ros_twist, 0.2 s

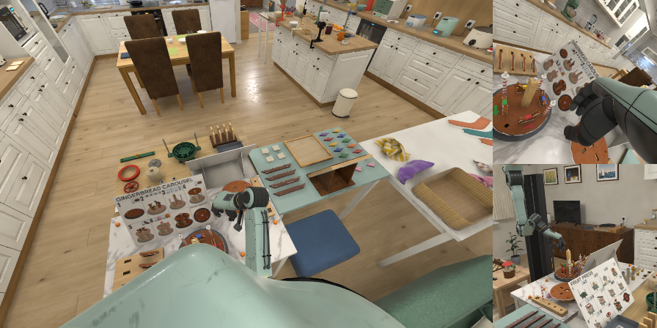R 213 404 265, -2 1 -100, -41 91 2, 34, tips 20 29 148, 31 83 149, 8 83 149, -14 49 79. Base. Head 54 50. Camera 76 63 1038, 38 52 -77, 81 -59 0

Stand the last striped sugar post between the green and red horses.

twist: {linear: {x: 0.275, y: 0.039, z: 0.003}, angular: {x: 0.00, y: -0.01, z: -0.19}}
gripper: {position: 0.034}
thumb: {thumb_x: 0.000, thumb_y: 0.000, thumb_z: 0.000}
index: {index_x: 0.000, index_y: 0.000, index_z: 0.000}
middle: {middle_x: 0.000, middle_y: 0.000, middle_z: 0.000}
ring: {ring_x: 0.000, ring_y: 0.000, ring_z: 0.000}
cmd_vel: {linear: {x: 0.000, y: 0.000}, angular: {z: 0.00}}
head: {pan: 0.00, tilt: 0.00}
